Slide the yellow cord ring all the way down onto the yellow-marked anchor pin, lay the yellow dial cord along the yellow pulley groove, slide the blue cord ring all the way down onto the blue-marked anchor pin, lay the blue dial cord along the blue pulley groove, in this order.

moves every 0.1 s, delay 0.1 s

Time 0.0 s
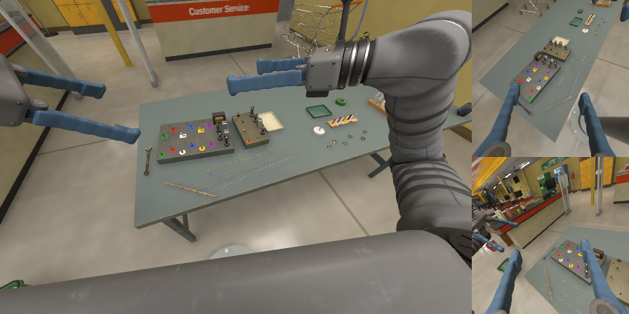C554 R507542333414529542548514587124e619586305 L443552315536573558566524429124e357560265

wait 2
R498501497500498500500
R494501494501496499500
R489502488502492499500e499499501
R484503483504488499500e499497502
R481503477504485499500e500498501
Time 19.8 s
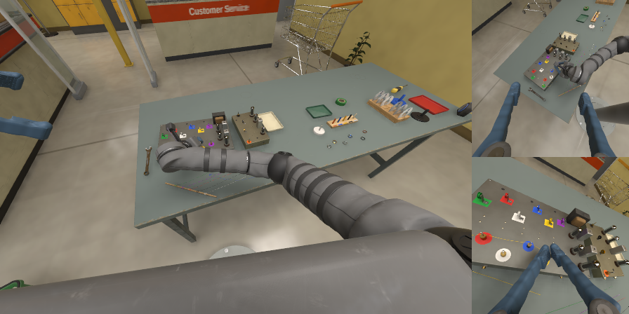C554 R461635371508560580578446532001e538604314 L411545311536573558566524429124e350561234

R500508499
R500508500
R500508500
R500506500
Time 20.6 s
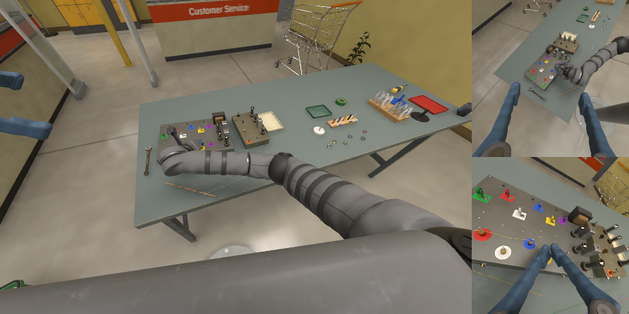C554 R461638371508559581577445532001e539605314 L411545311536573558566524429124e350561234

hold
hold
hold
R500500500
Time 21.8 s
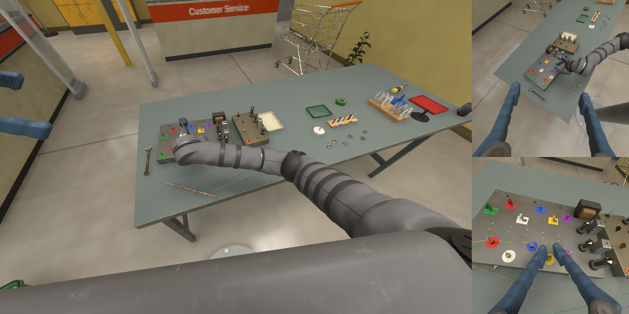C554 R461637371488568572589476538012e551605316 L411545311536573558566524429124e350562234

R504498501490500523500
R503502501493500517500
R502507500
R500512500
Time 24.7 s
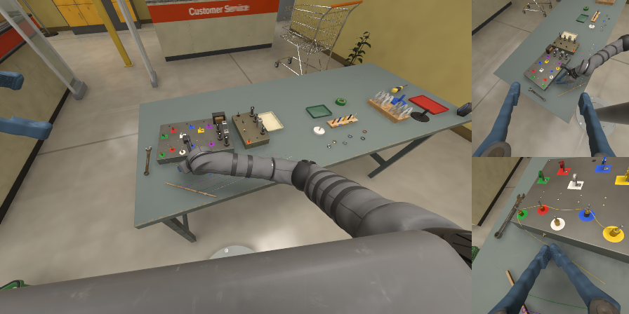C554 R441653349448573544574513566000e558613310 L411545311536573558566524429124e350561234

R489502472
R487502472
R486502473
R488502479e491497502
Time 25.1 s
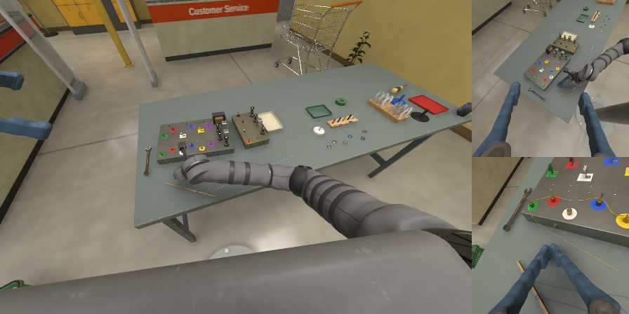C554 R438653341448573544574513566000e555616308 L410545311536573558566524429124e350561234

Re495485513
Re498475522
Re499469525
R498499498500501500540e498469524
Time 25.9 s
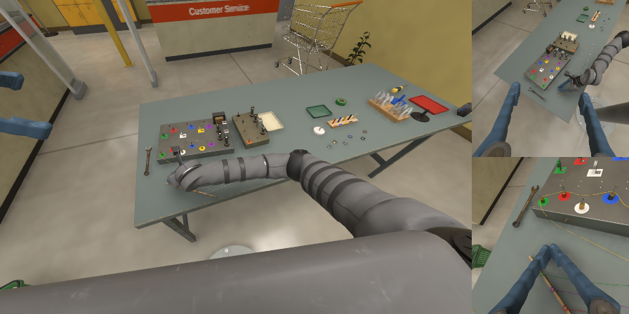C554 R435650337450573546576513563001e550604317 L411545311536573558566524429124e350561234

R487490508507521497500
R486492508508523497500
R486493507509523497500
R486493507509523497500
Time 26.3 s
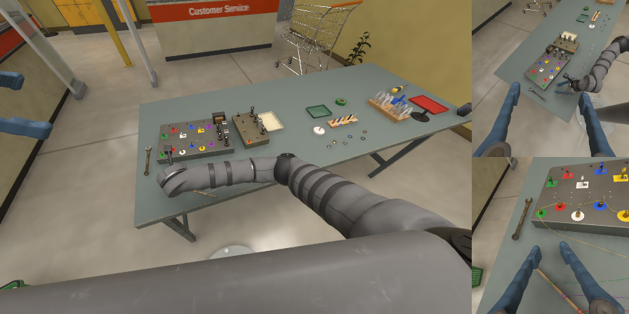C554 R432647339463571560589507546040e536607311 L411545311536573558566524429124e350561234

R487493507509523497500
R488493506508522498500
hold
R496497501504508499500
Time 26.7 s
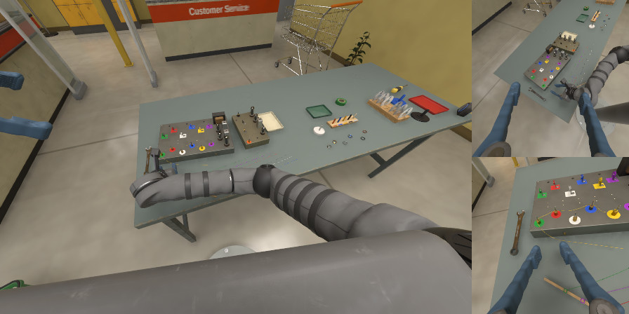C554 R427645342481566573597501524040e521609302 L410545311536573558566524429124e350561234

hold
R499499500501501500500
hold
hold
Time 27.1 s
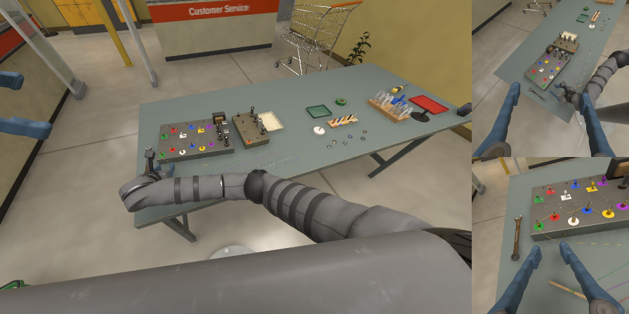C554 R427645342485564575598500519040e519609301 L410545311536573558566524429124e350561234

R515503512498497503460
R530506524496495507500
R543509535495492510500
R545511536494492510500
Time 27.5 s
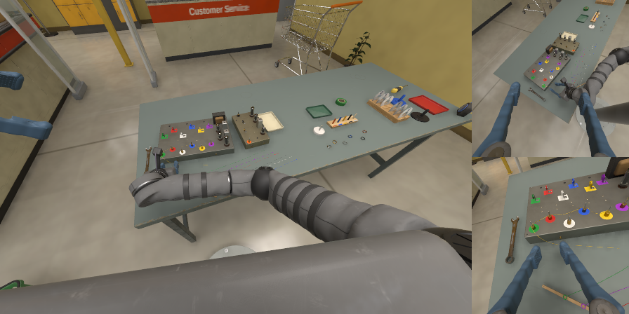C554 R434646347479565573597506523031e531609307 L411545311536573558566524429124e350562235

R535514528495493508500
R524517518
R512517509
R505515504
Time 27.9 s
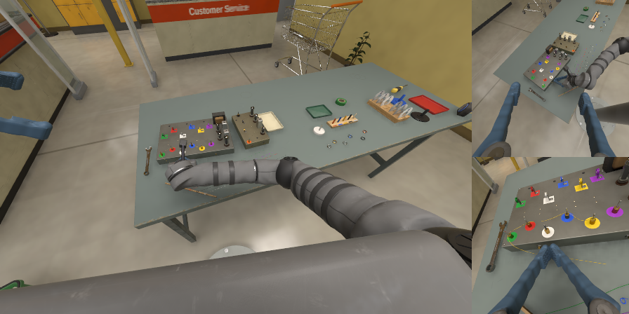C554 R443651354470566568595514529000e546608313 L410545311536573558566524429124e350562234

hold
hold
hold
hold
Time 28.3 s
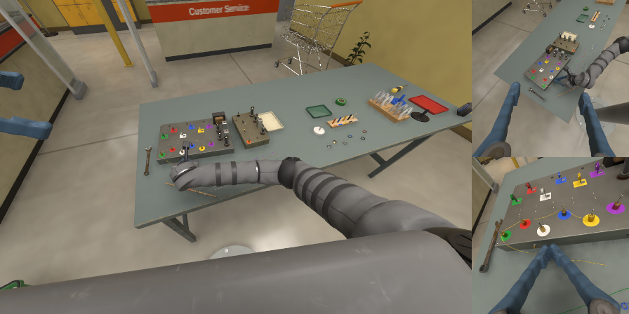C554 R443653355470566568595514529000e547609312 L411545311536573558566524429124e350561234

hold
hold
hold
hold
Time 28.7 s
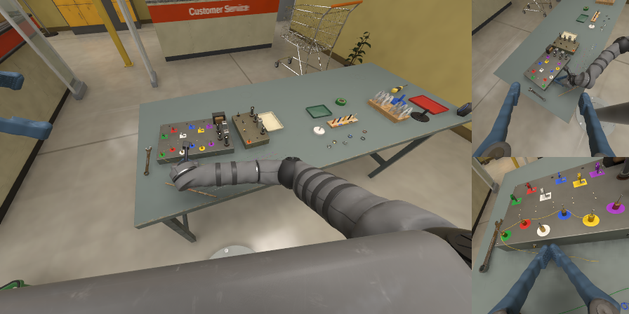C554 R443653355469566568595514529000e547609312 L411545311536573558566524429124e350561234

hold
hold
hold
hold
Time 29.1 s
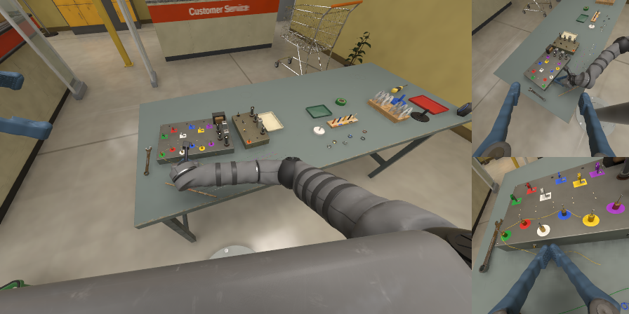C554 R443653355470566568595514529000e547609312 L411545311536573558566524429124e350561234

hold
hold
hold
hold
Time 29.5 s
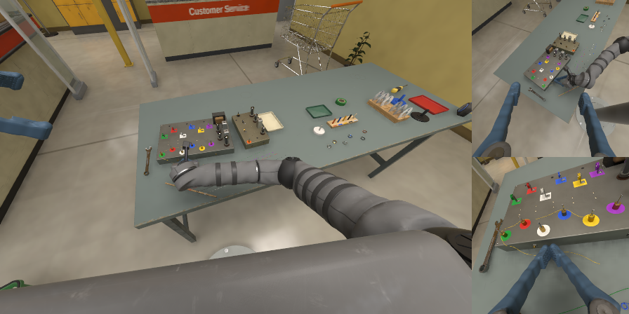C554 R443653355470566568595514529000e547609312 L411545311536573558566524429124e350561234

hold
hold
hold
hold
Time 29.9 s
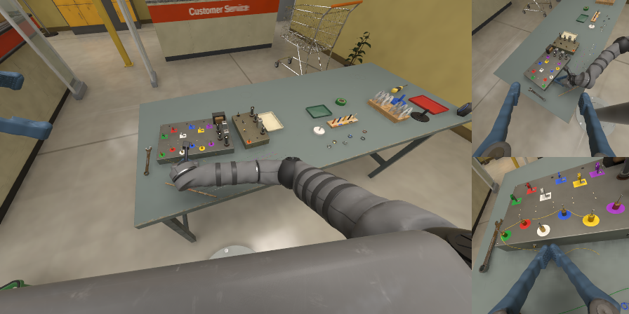C554 R443653355470566568595514529000e547609312 L411545311536573558566524429124e350561234

hold
hold
hold
hold
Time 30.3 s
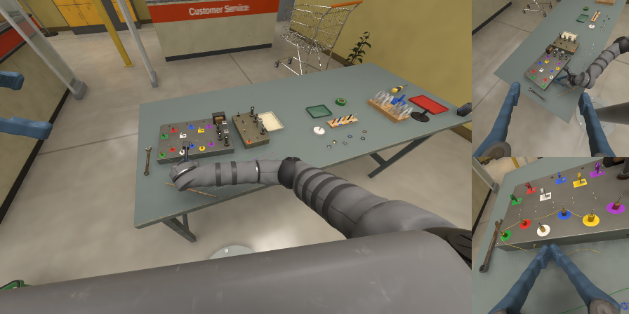C554 R443653355470566568595514529000e547609312 L411545311536573558566524429124e350561234

hold
hold
R500501494
R499501489
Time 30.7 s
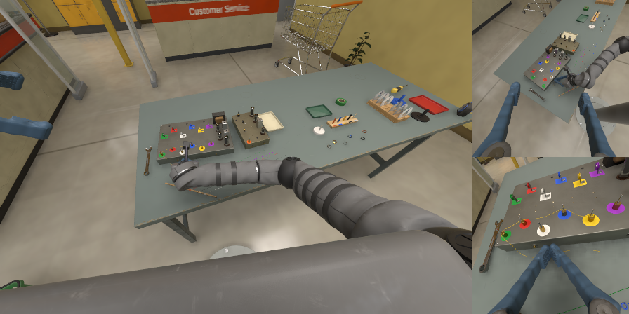C554 R443653355470566568595514529000e547609312 L411545311536573558566524429124e350561234

R498501483
R497501481
R496501481
R495501481
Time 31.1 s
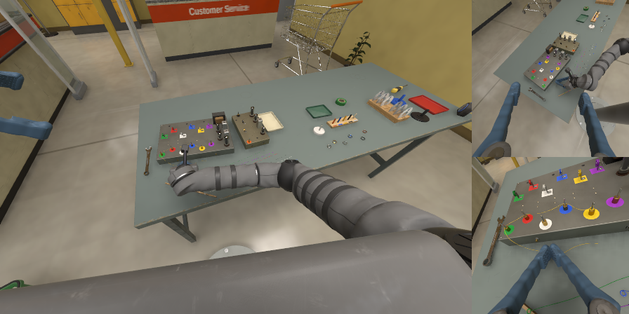C554 R443653350469566568595514529000e546611310 L411545311536573558566524429124e350561234

R494501481
R493501481
R492501482
R490501482
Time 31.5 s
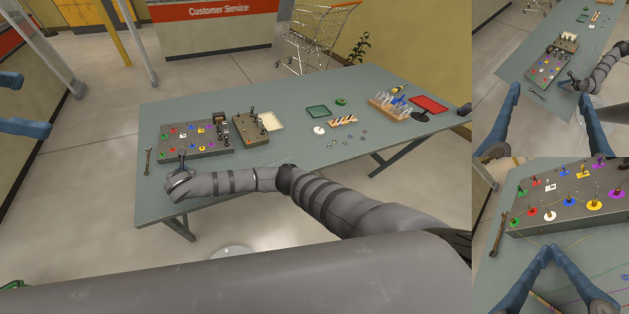C554 R441653344470566568595514529000e544613308 L411545311536573558566524429124e350561234

R490501483
R490500483
R492494487
R493488493500500499540
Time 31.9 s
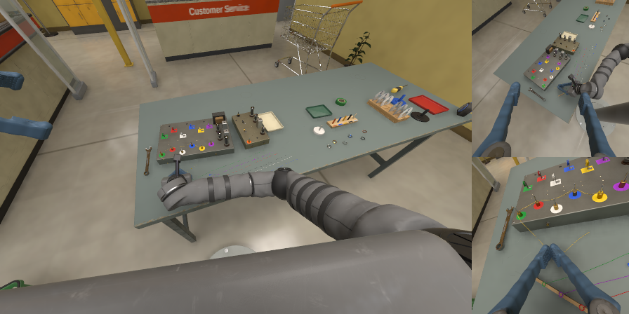C554 R438653339470566568595514529000e540615305 L410545311536573558566524429124e350561234

R491483500502503497500e481495498
R487481505504505494500
R483482509505508491500
R481484511506509489500
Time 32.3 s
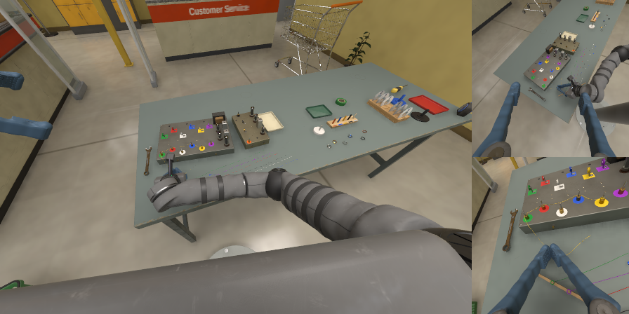C554 R434647340476566572596508525018e533613304 L410545311536573558566524429124e350561234

R485489508
R492494505503505495500
R497497502
hold
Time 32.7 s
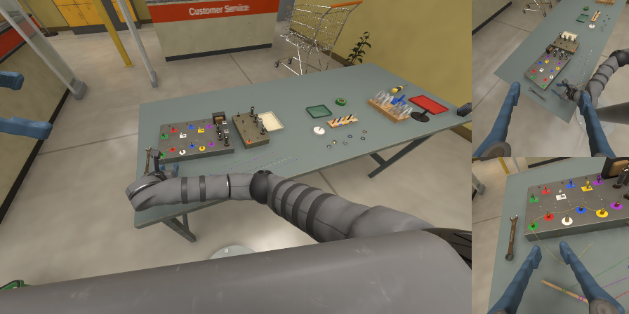C554 R431645342486564575598500519040e523611301 L411545311536573558566524429124e350561234

hold
hold
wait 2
R487505504498494499480
R476510508497489499500
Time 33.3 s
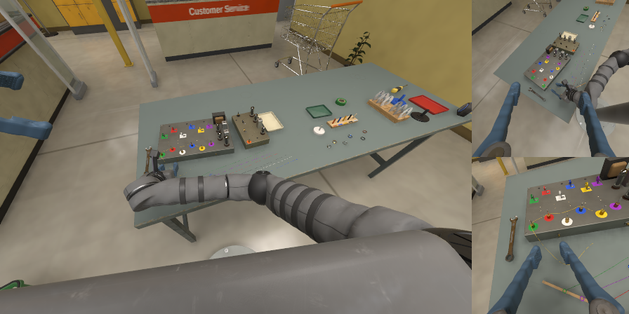C554 R431645342486564575598500519040e522610301 L411545311536573558566524429124e350561234

R474513513497489499500
R481515515498492500500
R489514515
R494513515
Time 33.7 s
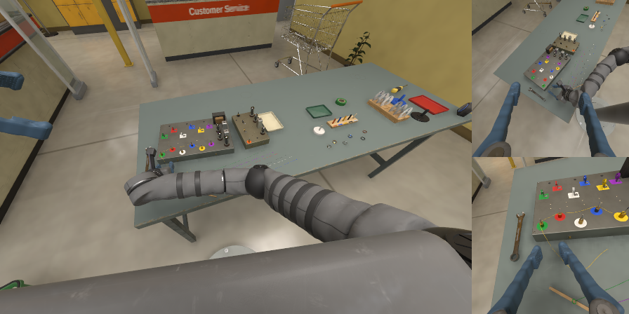C554 R424649346479566572596499528020e520605304 L411545311536573558566524429124e350561234

R496511514
R497509512
R498506509
hold
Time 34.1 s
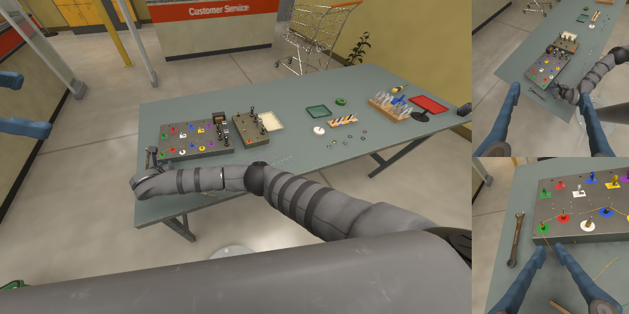C554 R422652350478566571596500529020e520604305 L411545311536573558566524429124e350561234

hold
R500500500500499500480
hold
hold
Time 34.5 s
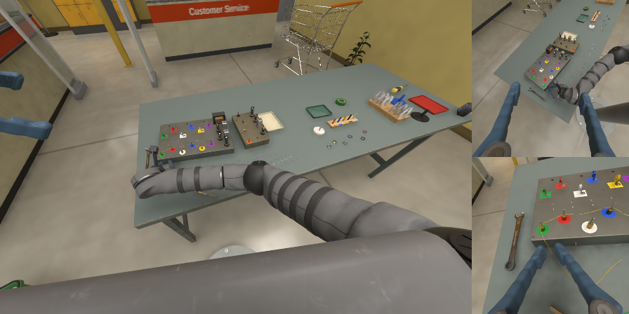C554 R422653351478566571595500530020e520604306 L411545311536573558566524429124e350561234

hold
hold
R500500500
hold
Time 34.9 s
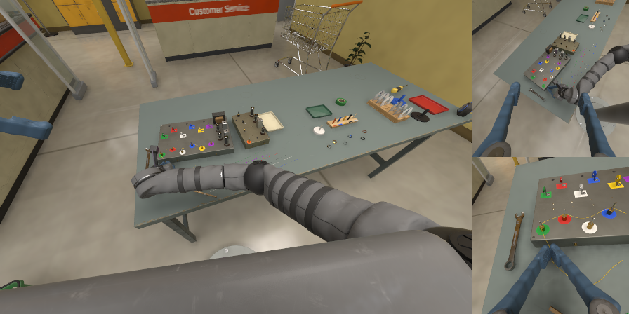C554 R422653351477566571595500530000e520604306 L411545311536573558566524429124e350561234

hold
hold
hold
hold
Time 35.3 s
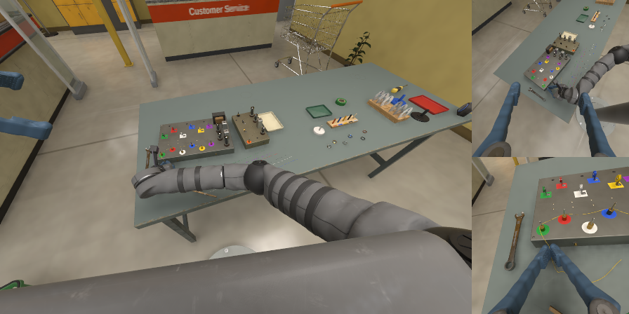C554 R422653351477566571595500530000e520604306 L411545311536573558566524429124e350561234

hold
hold
hold
hold
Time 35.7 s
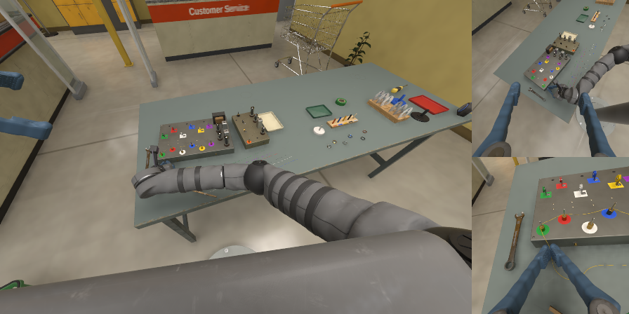C554 R422653351477566571595500530000e520604306 L411545311536573558566524429124e350561234

hold
hold
hold
hold
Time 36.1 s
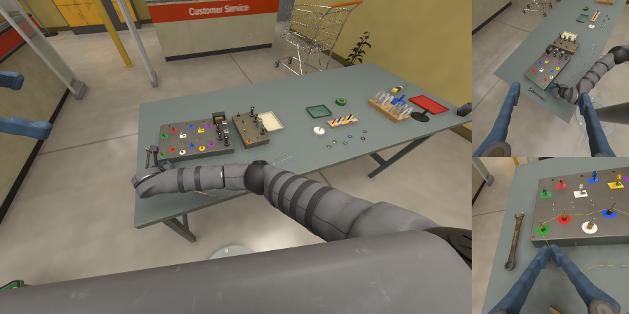C554 R422653351477566571595500530000e520604306 L411545311536573558566524429124e350561234

hold
hold
hold
hold
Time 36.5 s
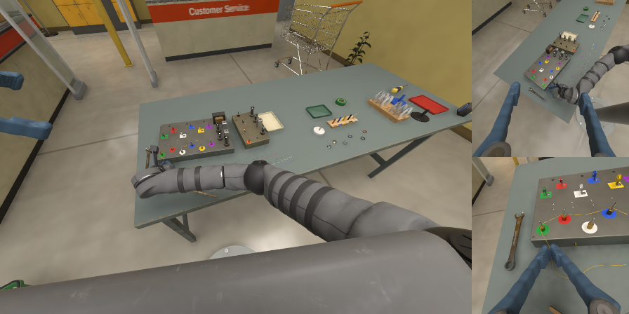C554 R422653351477566571595500530000e520604306 L411545311536573558566524429124e350561234

hold
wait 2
R500482499
R500464498
R502449499500501500500
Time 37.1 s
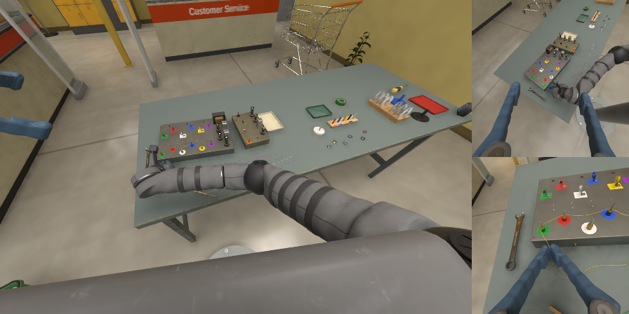C554 R422649351477566571595500530000e520603306 L411545311536573558566524429124e350561234

R506444502
R513442509501502499500
R521441516502503499500
R529442523503504499500e514488517
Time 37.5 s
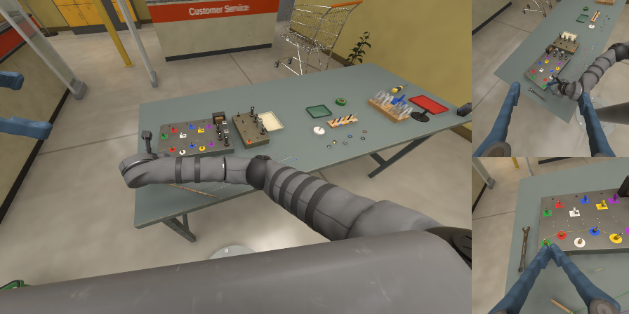C554 R425631352479566572596500529000e522600309 L411545311536573558566524429124e350561234

R535444528504505499500
R537445530504505499500
R538447532504505499500
R537451538504506499500
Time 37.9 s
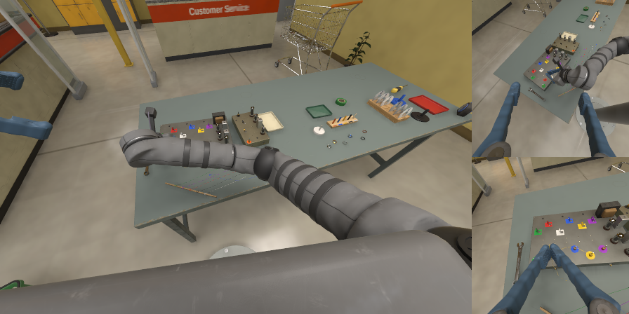C554 R436613361482564575597498524000e528596315 L411545311536573558566524429124e350562234

R535459545505506499500
R530472555506507499500
R525484561506508499500
R519496564506507499500
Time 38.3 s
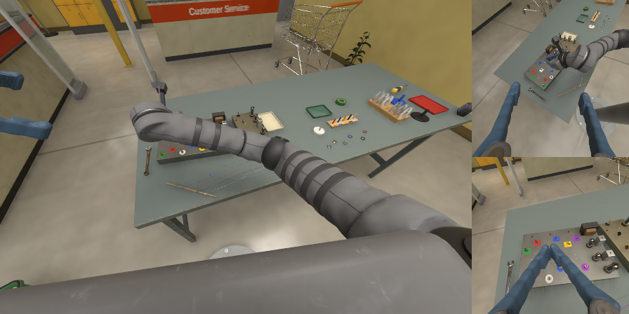C554 R446603377489560579598496517000e533590320 L411545311536573558566524429124e350561234

R515503562505506500500
R511509556504504500500
R508512550
R506514545502501500500
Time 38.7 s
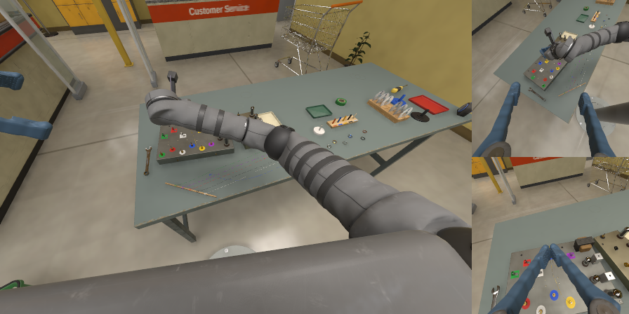C554 R451604395494556582599495511000e535584324 L411545311536573558566524429124e350561234

R504516542
R504516541
R503517540
R503518540
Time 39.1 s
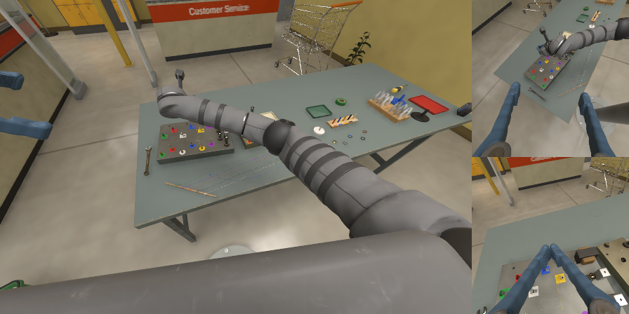C554 R452609409495556583599494510000e533580325 L411545311536573558566524429124e350561234

R503517538
R502513528
hold
hold
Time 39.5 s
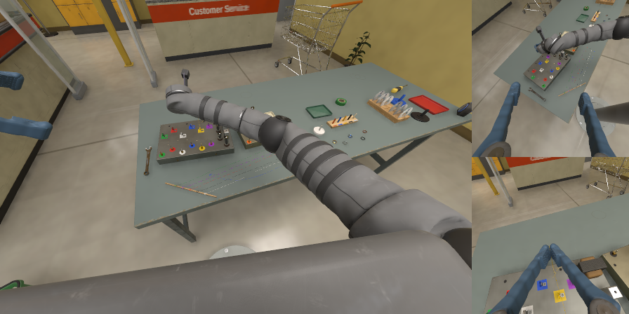C554 R453614418494556583599494510000e530578324 L411545311536573558566524429124e350561234

hold
hold
hold
hold
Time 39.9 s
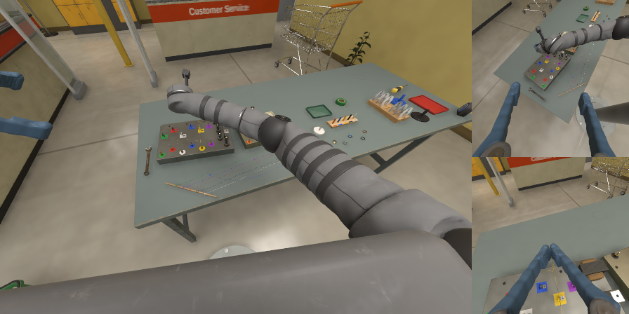C554 R453614419494555583599495511000e530578324 L411545311536573558566524429124e350561234

hold
hold
hold
hold
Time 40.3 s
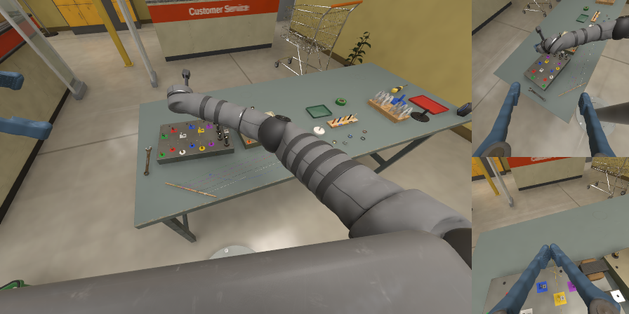C554 R453614419494555583599495511000e530578324 L411545311536573558566524429124e350561234

hold
hold
hold
hold
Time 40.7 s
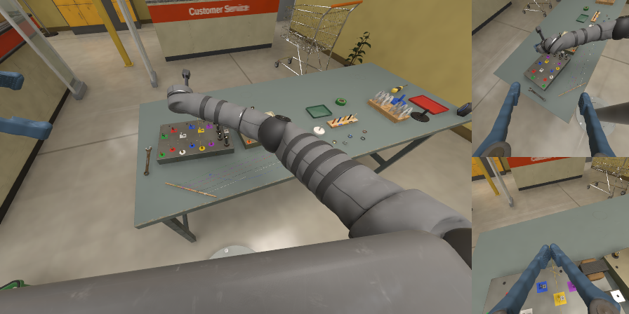C554 R453614419494555583599495511000e530578324 L411545311536573558566524429124e350561234

hold
hold
hold
hold
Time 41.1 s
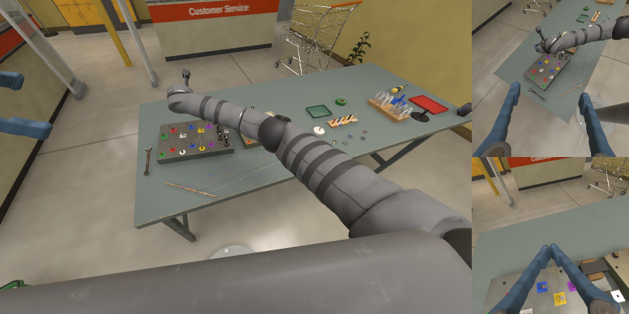C554 R453614419494555583599495511000e530578324 L411545311536573558566524429124e350561234

hold
hold
hold
hold
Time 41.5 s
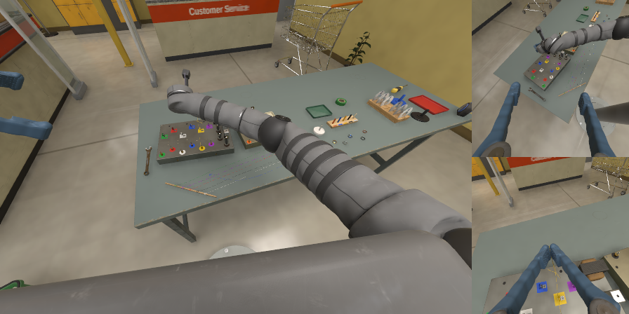C554 R453614419494555583599495511000e530578324 L411545311536573558566524429124e350561234

hold
hold
hold
hold
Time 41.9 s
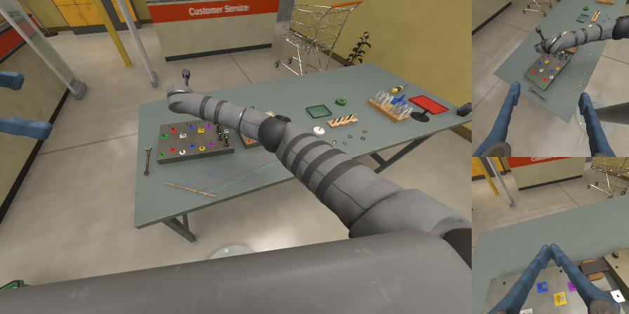C554 R453614419494555583599495511000e530578324 L411545311536573558566524429124e350561234

hold
hold
hold
hold
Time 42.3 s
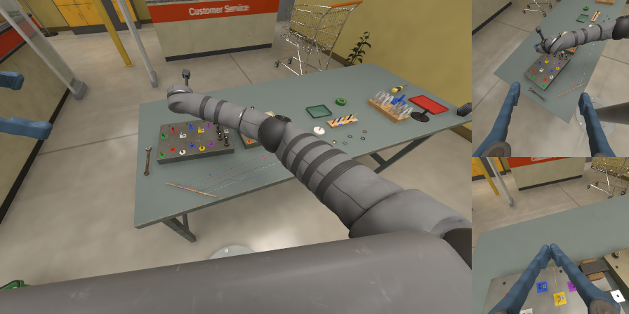C554 R453614419494555583599495511000e530578324 L411545311536573558566524429124e350561234

hold
hold
hold
hold
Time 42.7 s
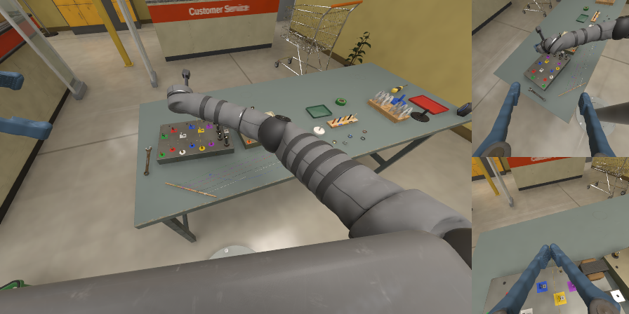C554 R453614419494555583599495511000e530578324 L411545311536573558566524429124e350561234

hold
hold
hold
hold
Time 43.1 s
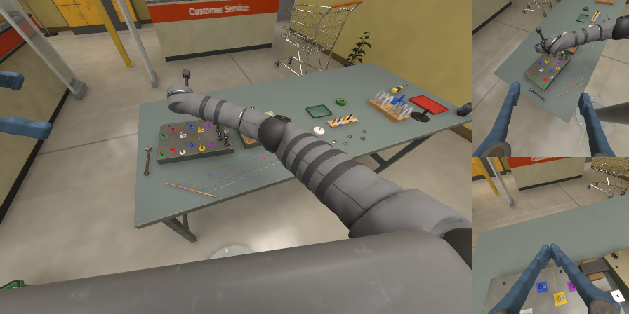C554 R453614419494555583599495511000e530578324 L411545311536573558566524429124e350561234

hold
hold
hold
hold
